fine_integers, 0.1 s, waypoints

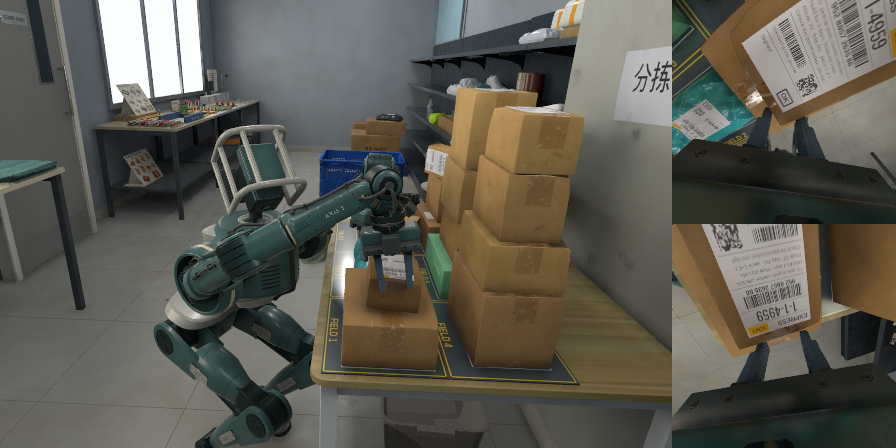R 531 -151 900, 18 4 -98, 87 46 18, 44. L 415 -36 894, -5 1 -100, -26 -97 1, 32. Base. Camera 830 -897 1307, -48 81 -34, 85 52 3
53109,-15141,89972,15537,25705,1946,4403,41453,-3621,89411,-31141,4054,821,3247,0,0,0

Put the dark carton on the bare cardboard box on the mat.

53360,-15547,89977,15451,25822,1936,4405,40598,-3389,89410,-31092,4061,786,8141,10,-5,5
